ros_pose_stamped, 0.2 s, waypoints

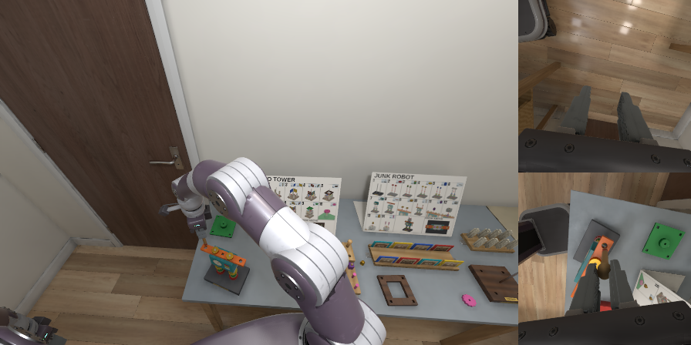R 472 44 1073, -1 -1 -100, 100 0 -1, 18. L 338 550 880, -1 -1 -100, 32 95 -1, 38. Base. Head -17 43. Camera 22 -21 1739, 70 -22 -68, -29 -96 0
right_pose: {position: {x: 0.4720, y: 0.0444, z: 1.0735}, orientation: {x: -0.706, y: -0.708, z: 0.006, w: 0.002}}
right_gripper: {position: 0.0176}
left_pose: {position: {x: 0.3384, y: 0.5495, z: 0.8795}, orientation: {x: -0.163, y: -0.987, z: 0.004, w: 0.002}}
left_gripper: {position: 0.0378}
base: {forward: 0.0000, left: 0.0000, turn_left: 0.000}
head: {pan: -0.299, tilt: 0.753}

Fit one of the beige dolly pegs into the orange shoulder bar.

right_pose: {position: {x: 0.4716, y: 0.0470, z: 1.0655}, orientation: {x: -0.706, y: -0.708, z: 0.005, w: 0.003}}
right_gripper: {position: 0.0096}
left_pose: {position: {x: 0.3383, y: 0.5493, z: 0.8796}, orientation: {x: -0.163, y: -0.987, z: 0.004, w: 0.002}}
base: {forward: 0.0000, left: -0.0002, turn_left: 0.000}
head: {pan: -0.298, tilt: 0.753}
